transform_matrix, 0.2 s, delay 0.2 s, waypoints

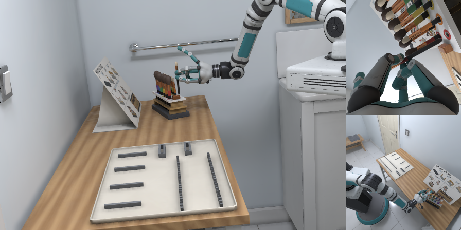R 817 48 187, 74 67 0, -67 74 0, 12, tips 0 -10 148, -20 7 93, 9 13 148, -9 13 148, -109 -35 131. Base. Camera -679 1520 571, 70 -66 -26, -70 -71 -10
matrix: 0.000 -0.674 0.739 0.817 0.001 0.739 0.674 0.048 -1.000 0.001 0.000 0.187; gripper: 0.012; thumb: 0.000 -0.010 0.148; index: -0.020 0.007 0.093; middle: 0.009 0.013 0.148; ring: -0.009 0.013 0.148; little: -0.109 -0.035 0.131
base: 0.000 0.000 0.000

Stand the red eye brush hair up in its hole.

matrix: -0.002 -0.670 0.742 0.818 0.000 0.742 0.670 0.050 -1.000 0.001 -0.002 0.185; gripper: 0.000; thumb: 0.000 -0.007 0.146; middle: 0.008 0.011 0.147; ring: -0.008 0.011 0.147; little: -0.110 -0.036 0.130
base: 0.001 0.000 0.000
